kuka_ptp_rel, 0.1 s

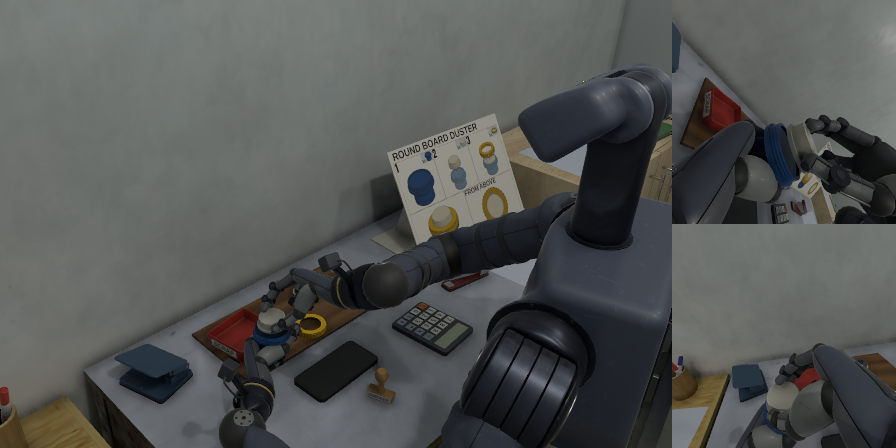R joints 54 11 -73 118 -5 -103 124, 518 63 973, 52 50 -69, 78 -61 15, 33, tips 14 22 124, 23 66 124, 7 75 126, -10 43 56, -22 42 50. L joints 13 15 -16 90 107 -55 22, 505 17 922, -29 -94 21, -93 32 15, 0, tips 16 -45 121, 23 -57 123, 5 -43 118, -10 -44 56, -22 -42 51. Torso joints 662. Camera -23 788 1678, 43 -75 -50, -86 -51 1

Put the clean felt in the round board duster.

R: PTP_REL {A1 -0.22, A2 0.09, A3 -0.16, A4 -0.22, A5 -0.23, A6 0.34, A7 0.12}
R: GRIP(18.1)
L: PTP_REL {A1 0.01, A2 0.01, A3 0.03, A4 -0.04, A5 0.05, A6 -0.04, A7 -0.03}
